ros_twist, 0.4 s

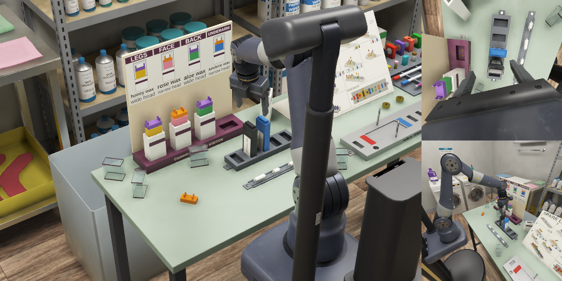R 511 -141 183, 8 -19 -98, -93 -38 0, 80. Base. Camera -764 875 1245, 67 -45 -59, -57 -82 -2

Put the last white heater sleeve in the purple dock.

twist: {linear: {x: -0.002, y: -0.190, z: -0.028}, angular: {x: 0.02, y: 0.00, z: -0.71}}
gripper: {position: 0.080}
cmd_vel: {linear: {x: 0.000, y: 0.000}, angular: {z: 0.000}}
